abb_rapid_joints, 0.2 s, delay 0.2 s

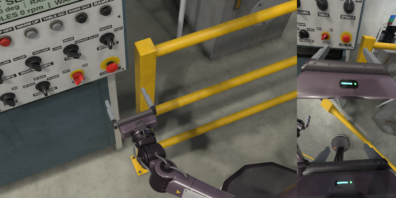R joints 155 15 -144 80 -84 64 126, 503 -209 1375, 0 0 -100, 0 -100 0, 110. L joints 18 20 -11 77 -38 13 18, 668 108 1066, 71 -71 0, -71 -71 0, 110. Torso joints 855. Camera 366 689 2221, 18 -46 -87, -92 -38 1
T_ROB_R: MoveAbsJ [155.3,15.4,-144.2,80.2,-83.9,63.7,126.1], vmax, fine, tool0;
T_ROB_R: g_MoveTo 110.0;
T_ROB_L: MoveAbsJ [18.0,19.8,-10.8,76.9,-37.8,12.7,18.4], vmax, fine, tool0;
T_ROB_L: g_MoveTo 109.7;
Set_torso [854.9];

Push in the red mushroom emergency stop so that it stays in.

Stop;
